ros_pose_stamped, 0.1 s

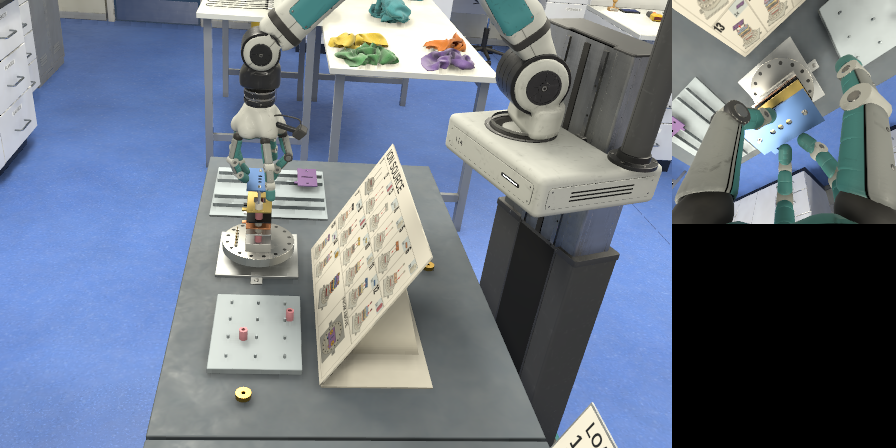R 569 -140 198, 0 0 -100, 95 -32 0, 40, tips 0 -28 146, 90 -29 145, 13 23 146, -15 24 146, -89 -29 145. Base. Camera 911 1027 793, -35 -79 -50, -93 37 8
pose: {position: {x: 0.5686, y: -0.1397, z: 0.1985}, orientation: {x: 0.811, y: 0.584, z: -0.001, w: 0.002}}
gripper: {position: 0.0400}
thumb: {thumb_x: 0.0000, thumb_y: -0.0285, thumb_z: 0.1464}
index: {index_x: 0.0897, index_y: -0.0288, index_z: 0.1450}
middle: {middle_x: 0.0135, middle_y: 0.0235, middle_z: 0.1459}
ring: {ring_x: -0.0153, ring_y: 0.0240, ring_z: 0.1463}
little: {little_x: -0.0887, little_y: -0.0290, little_z: 0.1448}
base: {forward: 0.0000, left: 0.0000, turn_left: 0.000}

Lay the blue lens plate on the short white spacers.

pose: {position: {x: 0.5684, y: -0.1400, z: 0.1925}, orientation: {x: 0.811, y: 0.584, z: -0.001, w: 0.001}}
gripper: {position: 0.0251}
thumb: {thumb_x: 0.0000, thumb_y: -0.0126, thumb_z: 0.1386}
index: {index_x: 0.0902, index_y: -0.0289, index_z: 0.1448}
middle: {middle_x: 0.0077, middle_y: 0.0107, middle_z: 0.1396}
ring: {ring_x: -0.0092, ring_y: 0.0123, ring_z: 0.1404}
little: {little_x: -0.0896, little_y: -0.0290, little_z: 0.1448}
